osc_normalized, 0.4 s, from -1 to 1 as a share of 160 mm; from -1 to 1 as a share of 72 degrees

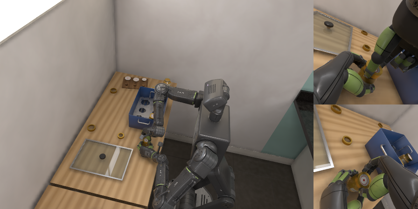R 393 -38 77, 0 0 -100, 65 -76 1, 39, tips 12 19 124, 24 73 125, 7 74 125, -10 43 56, -22 42 51. L 396 -38 34, 19 -88 -44, -98 -21 0, 44, tips 15 -15 124, 24 -73 126, 6 -74 126, -10 -42 56, -22 -41 51. Base. Camera 223 968 1348, 9 -73 -68, -97 -21 9

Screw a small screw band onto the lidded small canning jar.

[-0.006, 0.002, 0.003, -0.001, 0.001, -0.157, 0.49, 0.000, 0.000, 0.000, 0.000, 0.000, 0.000, 0.000, 0.000, 0.000, 0.000, 0.000, 0.000, 0.000, 0.000, 0.000, 0.000, 0.000, 0.000, 0.000, 0.000, 0.000, 0.40, 0.000, 0.000, 0.000, -0.008, 0.005, -0.003, 0.000, 0.000, 0.000, 0.000, 0.000, 0.000, -0.002, -0.006, 0.000, 0.000, 0.000, 0.000]
